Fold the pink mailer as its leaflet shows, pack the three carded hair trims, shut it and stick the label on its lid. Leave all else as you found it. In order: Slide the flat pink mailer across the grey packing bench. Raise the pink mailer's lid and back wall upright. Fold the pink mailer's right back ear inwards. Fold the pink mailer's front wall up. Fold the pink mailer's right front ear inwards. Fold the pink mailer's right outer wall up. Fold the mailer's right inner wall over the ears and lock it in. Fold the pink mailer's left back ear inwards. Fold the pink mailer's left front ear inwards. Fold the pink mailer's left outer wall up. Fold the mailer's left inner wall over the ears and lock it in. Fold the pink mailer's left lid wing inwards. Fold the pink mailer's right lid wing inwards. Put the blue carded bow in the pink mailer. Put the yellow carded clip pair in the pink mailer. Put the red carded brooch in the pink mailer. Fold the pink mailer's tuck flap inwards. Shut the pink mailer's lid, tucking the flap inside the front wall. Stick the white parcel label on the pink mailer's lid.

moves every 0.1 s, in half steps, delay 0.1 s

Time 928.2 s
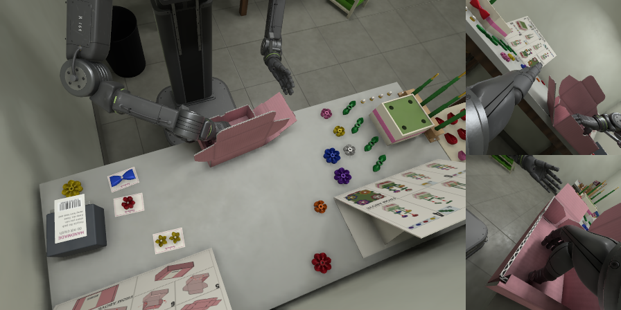C568 R499696345501600500592499539059t512504605i517574605m503575605r489577602l477577591e411646362 L542686398442483420418505558024t547413563i522380582m504374589r486378582l466395570e551651503

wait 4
L498502497
hold
hold
L499500498
hold
hold
Lt503501500i500501501
Lt516516509i499508508m500503501r500502502
Lt518540524i497519516m500511508r501509509l501503503
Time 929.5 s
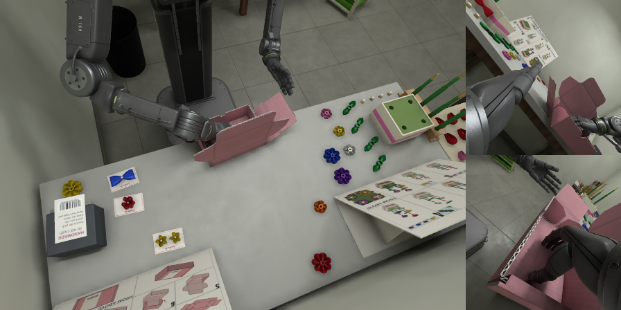C568 R499696345501600500592500539059t512504605i517574605m503575605r489577602l477577591e411646362 L542686398443482420418503557024t547413563i522380582m504374589r486378582l466395570e550651503

Lt500564537i496526519m500526514r502518515l504505506
Lt465578534i497520513m500532513r503521515l507511511
Lt451563520i498513508m500525508r503523512l508512511
Lt463537506i499507504r502516507l506509508
Lt481519498
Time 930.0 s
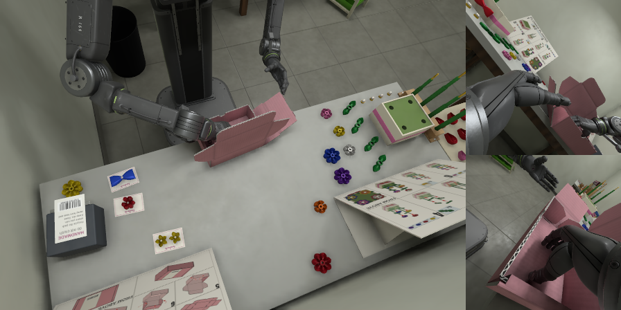C568 R499696345501600500592500539059t512504605i517574605m503575605r489577602l477577591e411646362 L542686398443482420418503557074t535492606i518406602m504406604r488400599l473405580e550651503

Lt492508497l502504503
L495502484t494504499i500502501m500502500r500502500l501503502
L486506457
L477508432t498498500i500501500m500502500r500502500l500501501
L474510418t499499500
